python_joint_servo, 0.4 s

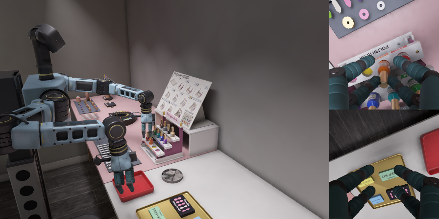R joints 82 126 -88 128 -92 77 112, 265 -505 940, 12 -4 -99, 34 94 0, 28, tips 19 -22 131, 19 22 131, -19 22 131, -19 -22 131. L joints 80 2 -88 62 -100 87 128, 516 -34 881, 0 0 -100, 38 92 0, 26, tips 18 21 131, 19 -21 131, -19 -13 132, -19 13 132. Torso joints 683. Base. Camera 108 -1176 1458, 39 86 -33, 91 -42 -1
right.servo_j([1.429, 2.198, -1.528, 2.229, -1.598, 1.346, 1.954])
right.gripper.move(0.028)
right.move_thumb(0.019, -0.022, 0.131)
right.move_index(0.019, 0.022, 0.131)
right.move_middle(-0.019, 0.022, 0.131)
right.move_ring(-0.019, -0.022, 0.131)
left.servo_j([1.396, 0.036, -1.535, 1.087, -1.737, 1.515, 2.228])
left.gripper.move(0.026)
left.move_thumb(0.018, 0.021, 0.131)
left.move_index(0.019, -0.021, 0.131)
left.move_middle(-0.019, -0.013, 0.132)
left.move_ring(-0.019, 0.013, 0.132)
torso.move(0.683)
base.move(0.000, 0.000, 0.000)

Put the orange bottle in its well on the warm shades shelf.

right.move_middle(-0.019, 0.022, 0.132)
right.move_ring(-0.019, -0.021, 0.132)
left.servo_j([1.379, 0.028, -1.546, 1.070, -1.747, 1.495, 2.222])
left.move_thumb(0.018, 0.020, 0.131)
left.move_middle(-0.019, -0.006, 0.130)
left.move_ring(-0.019, 0.006, 0.130)
